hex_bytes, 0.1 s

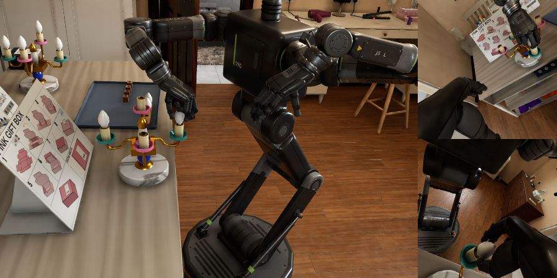R -58 586 1082, -4 100 0, 100 4 1, 27, tips 15 24 125, 24 66 126, 6 66 125, -10 40 66, -22 39 59. L 196 469 899, -1 100 0, 97 1 23, 96, tips 15 12 123, 21 -106 124, 4 -106 125, -13 -107 122, -28 -104 102. Base. Camera 1652, 3 52 85, 100 -5 0

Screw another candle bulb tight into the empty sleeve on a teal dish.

800800800800800800E338008397F17FF7E37F98007DE7F58008007EC8087FF7ED800800800800800800000800800800800800800800800800800800800800800800800800800
